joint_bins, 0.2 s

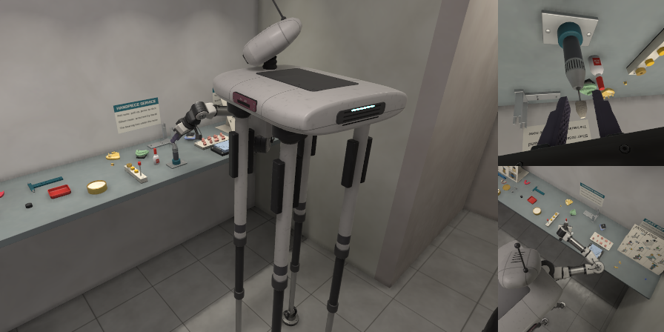R joints 42 87 -74 140 62 -82 63, 639 220 992, 56 38 -73, -56 83 0, 30. Torso joints 602. Base. Camera -812 691 1595, 76 -47 -45, -52 -85 1

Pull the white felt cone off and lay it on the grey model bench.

128 128 128 128 128 128 128 0 128 128 128 128
